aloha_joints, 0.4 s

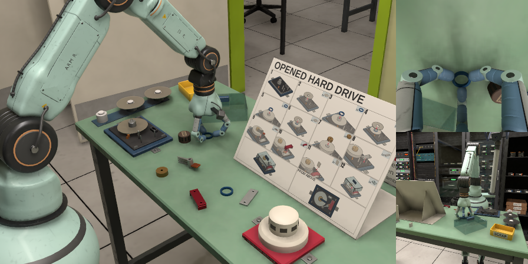R joints 17 31 100 4 40 -140, 462 -150 -1, 0 0 -100, -50 87 0, 28, tips 0 -23 132, 19 11 132, -19 11 132. Torso joints 227. Base. Camera -558 -813 748, 71 48 -51, 53 -85 -6
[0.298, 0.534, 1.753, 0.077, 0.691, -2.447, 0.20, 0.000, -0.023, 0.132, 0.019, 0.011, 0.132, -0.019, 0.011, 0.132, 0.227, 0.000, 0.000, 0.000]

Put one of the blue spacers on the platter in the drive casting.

[0.299, 0.499, 1.749, 0.074, 0.732, -2.443, 0.08, 0.000, -0.020, 0.131, 0.014, 0.007, 0.129, -0.014, 0.007, 0.129, 0.227, 0.000, 0.000, 0.000]
